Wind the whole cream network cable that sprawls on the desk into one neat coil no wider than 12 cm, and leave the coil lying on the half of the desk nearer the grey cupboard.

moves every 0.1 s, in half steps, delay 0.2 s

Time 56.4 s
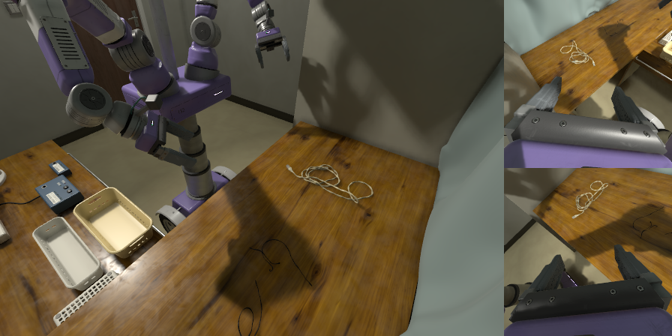C542 R461593370571565525524511404094e392502402 L523573486522559422403523490094e468480553

hold
R501500502500498500500
R503504505498494501500
R506510515492484500500
R510514524488474501500
R515520533484464502500
R517524541482452501500
R517530549477442498500
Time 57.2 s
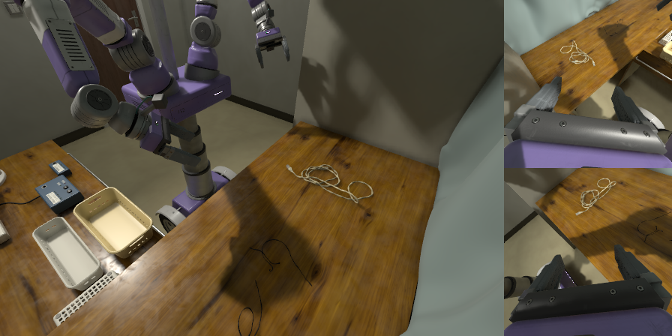C542 R462594373568567530535507406094e393503401 L523573486522559422403523490094e468480553

R516534554472432497500
R515538556470422495500
R512542555469414493500
R512544553469406492500
R511546549468398488500e551526489
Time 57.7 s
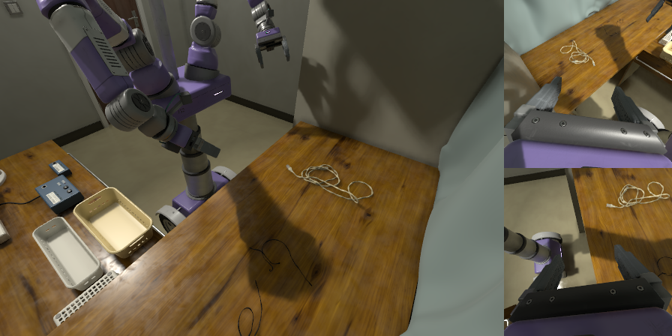C542 R467603386547575547580487442094e402507397 L523573486522559422403523490094e468480553

R511546543467392486500e554526492
R512546532467388486500e561526497
R518546522469382485500e566526501
R525544516471378485500e570528507
R533540508474376486500e569528513
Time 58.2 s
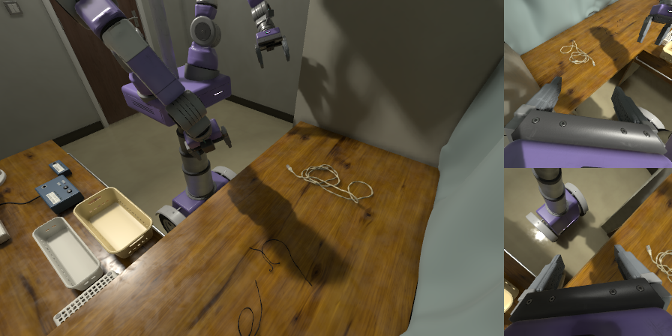C542 R470615399507587548588472539094e416514395 L523573486522559422403523490094e468480553

R544536501474376488500e570528517
R557530498475378490500e570526521
R570524498475378492500e569524528
R579520500476382494500e566524532
R586514507474388496500e563524535
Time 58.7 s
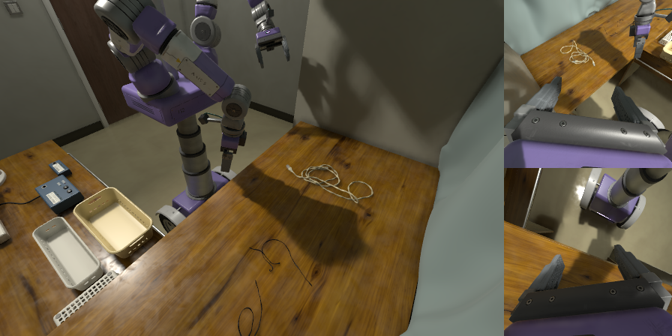C542 R480626401479597514494484599094e435521398 L523573486522559422403523490094e468480553

R594506511475392498500e559522536
R598500518473400501500e553520538
R595496525473408501500e549520539
R590494530473416501500e543520537
R583492534476426502500e536516534
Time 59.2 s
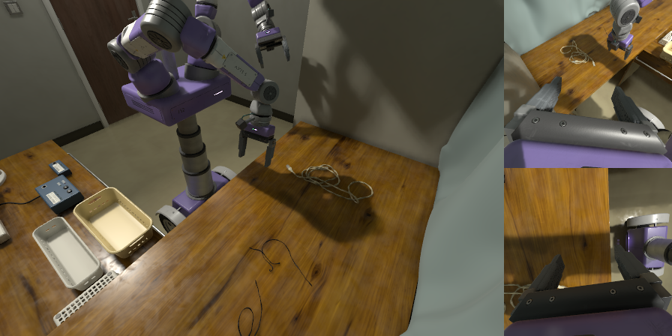C542 R504629403489595472411503545094e452528408 L523573486522559422403523490094e468480553

R575490536478436502500e531514533
R567488534477444500500e526510530
R556490533482454501500e521510526
R542490528485464500500e515506519
R530494521488476501500e510506514
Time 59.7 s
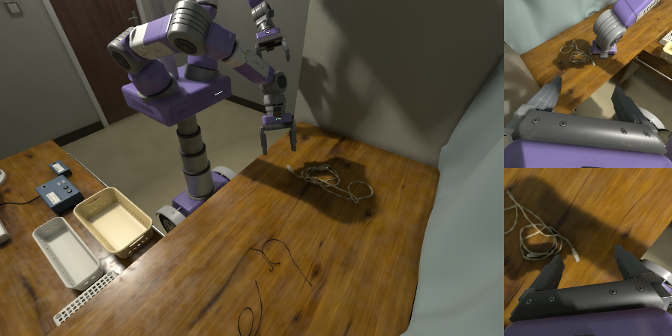C542 R526626412514586452403503478094e461532417 L523573486522559422403523490094e468480553

R520494513492486500500e506504509
R508498506498494499500
hold
R499500498500500500500
hold
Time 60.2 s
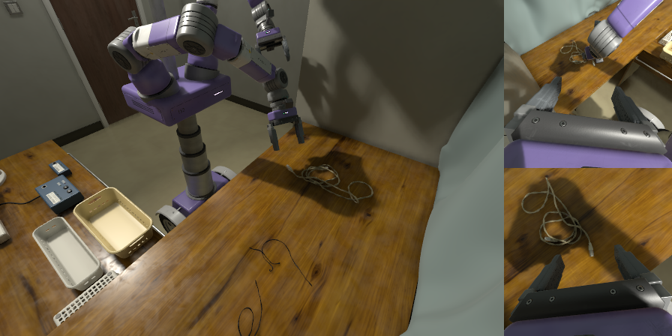C542 R534625418524582448409500458094e464534421 L523573486522559422403523490094e468480553

R500502500500500500460
R504518491500500500460
R509542477500500500460
R513556470
R515558469
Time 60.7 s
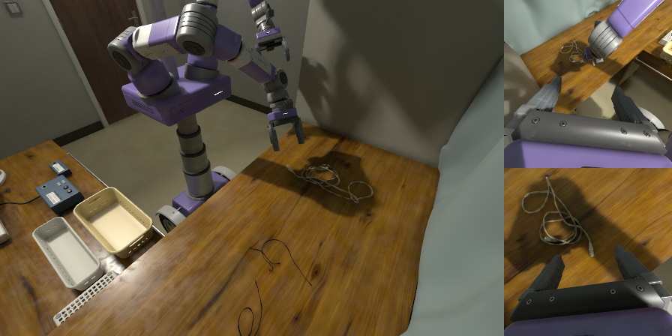C542 R534626417524582448409500458094e465535421 L523573486522559422403523490094e468480553

R512554474500500500460
R508550482
R504544491
R501536498
R500520500e499520496
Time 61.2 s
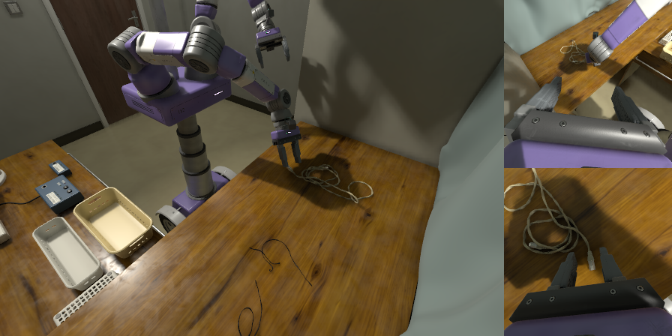C542 R537641410524582448409500458040e467547421 L523573486522559422403523490094e468480553

R500510500e499512496
hold
hold
R500504500502500501460
R500500500
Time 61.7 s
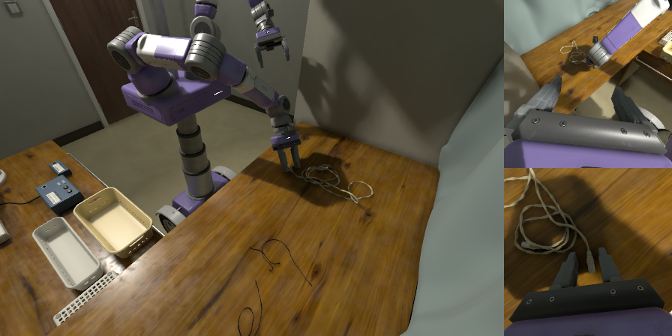C542 R537645409524581447409500458040e468550421 L522573486522559422403523490094e468480553

hold
hold
hold
hold
hold
hold
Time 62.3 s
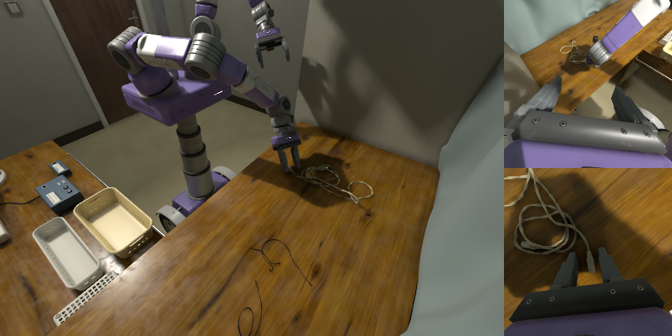C542 R537645409524582448409500458040e468550421 L523573486522559422403523490094e468480553

hold
hold
hold
hold
hold
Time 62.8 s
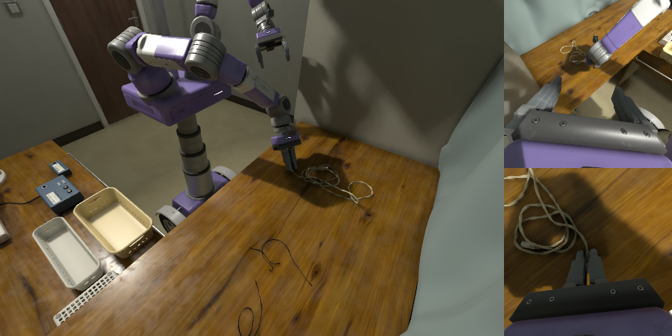C542 R537645409524582448409500458011e468550421 L523573486522559422403523490094e468480553

hold
R492460492509498496500
R481422484520496491500 L500504494502502499500
R465414476537498492500 L504526458508512500500
R451428471552506495500e402444410 L508550419514522498460
R442442461560520499500e397468413 L518562400518526497460
R433452457561534503500e402488426 L521562399522526496460
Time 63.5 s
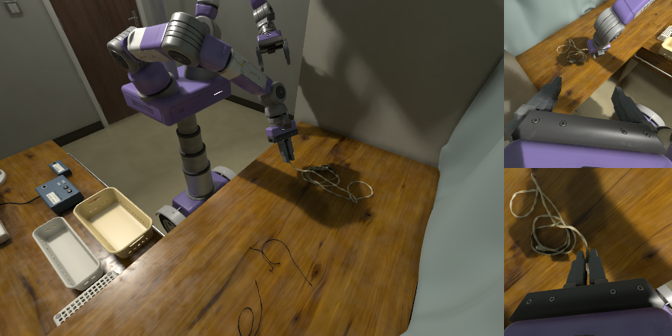C542 R532630406529589465410513458011e458538411 L523577480517562423403524497094e472481552

R429458458553548499500 L522560403525526493500
R429468456544560495500 L525560407524524490460
R435476457541566498500 L534560407525524485460
R442482459539568500500 L540562407527524483460
R446486460538568503500 L544560408528524480460
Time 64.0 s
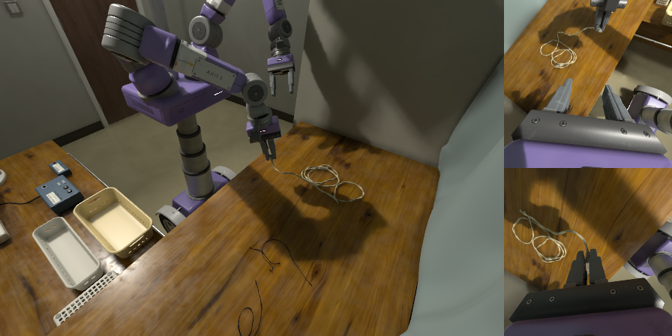C542 R514619395526597500404526508011e433531393 L529594454504576435407527526054e498491535

R449488464538568505500 L547558411527524476460
R454490466539568506500 L552558414526524473461
R458492467541566506500e452512483 L557558415524526471500
R459494471542564510500e457518484 L560556414521526468500
R459496471542562512500 L565554415520526466500
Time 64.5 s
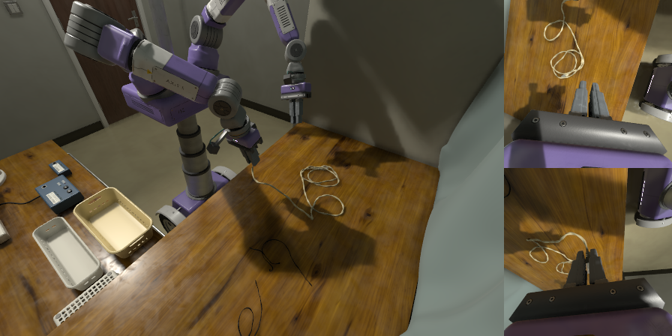C542 R500615385529594518430508571011e417530387 L542610429508589455423534554002e501503497

R464498474545560513500 L567552416517528463500
R469498475543556516500 L566548421513528464500
R481500484528534511500 L558540435508522469500
L544530454504516476500
L527514476501510487500
